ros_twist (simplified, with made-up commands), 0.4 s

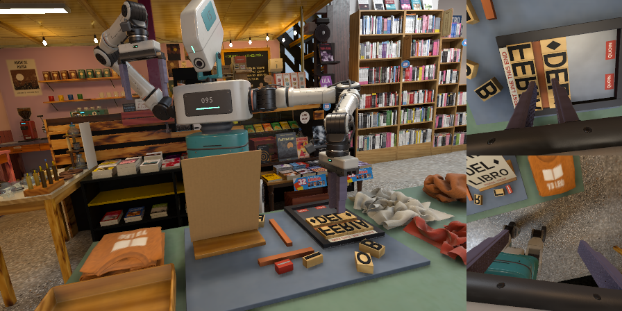R 338 -156 483, 0 0 -100, 0 -100 0, 128. L 375 455 89, 0 0 -100, -92 -40 0, 28. Base. Camera 1127 298 423, -96 -20 -20, -19 98 -8

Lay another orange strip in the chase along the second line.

right_twist: {linear: {x: 0.000, y: 0.000, z: 0.000}, angular: {x: 0.00, y: 0.00, z: 0.00}}
right_gripper: {position: 0.128}
left_twist: {linear: {x: 0.167, y: -0.162, z: -0.001}, angular: {x: 0.00, y: 0.01, z: 0.02}}
left_gripper: {position: 0.025}
cmd_vel: {linear: {x: 0.000, y: 0.000}, angular: {z: 0.000}}
